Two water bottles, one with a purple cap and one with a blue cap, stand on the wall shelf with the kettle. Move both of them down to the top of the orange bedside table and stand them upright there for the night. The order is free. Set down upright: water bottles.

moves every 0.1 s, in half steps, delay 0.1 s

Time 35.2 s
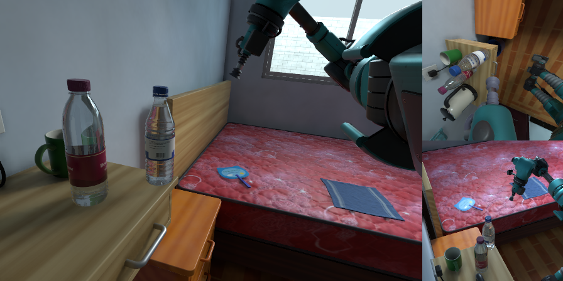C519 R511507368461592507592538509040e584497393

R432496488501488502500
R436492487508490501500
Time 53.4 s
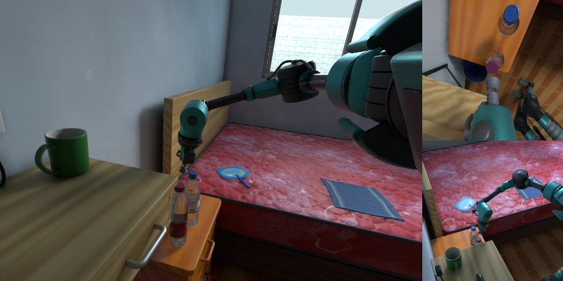C519 R487580402485597516596511525040e558507395

R518468480517500517500
R516474481512500513500
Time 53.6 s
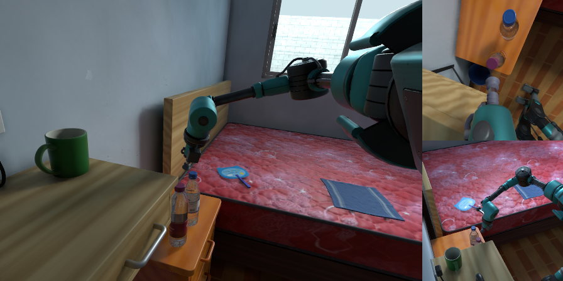C519 R490575399475593526595518527040e566505396

R514482485509500509500
R509488491505500504500
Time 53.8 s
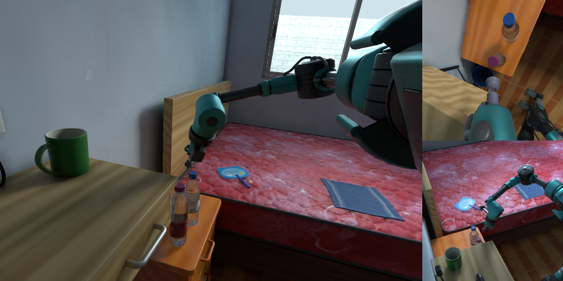C519 R491573397472591529594520527040e568505396

hold
hold
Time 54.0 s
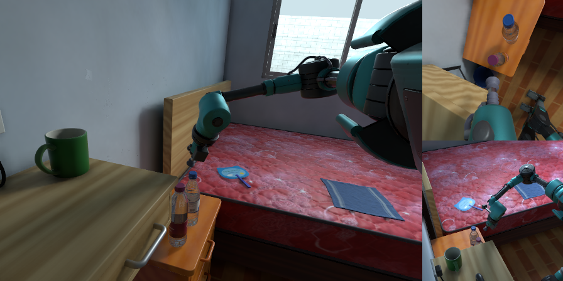C519 R492571396470590531594521528040e570505396

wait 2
R502500499
hold
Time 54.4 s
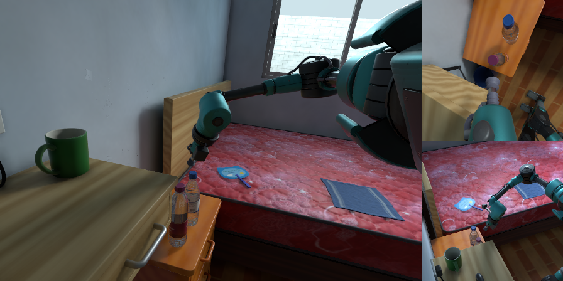C519 R492571396470590531594521528040e570505396

R500500500
hold
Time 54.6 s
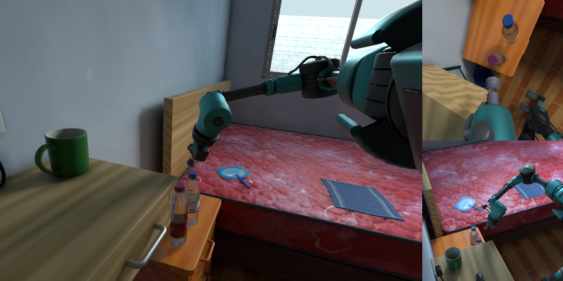C519 R492571396470590531594521528040e570505396

hold
hold
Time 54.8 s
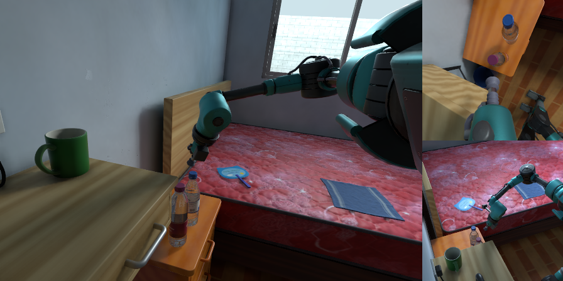C519 R492571396470590531594521528040e570505396

hold
hold
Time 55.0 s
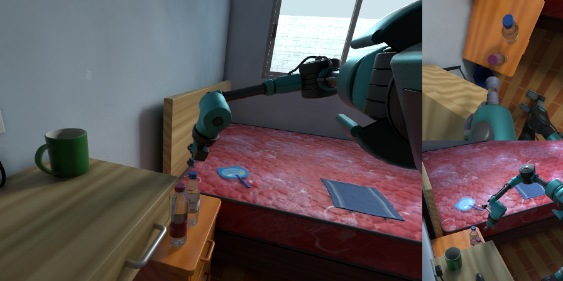C519 R492571396470590531594521528040e570505396

hold
hold
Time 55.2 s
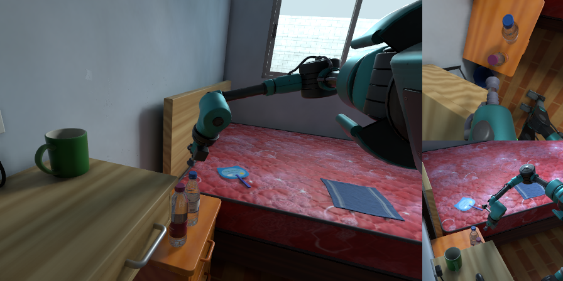C519 R492571396470590531594521528040e570505396

done
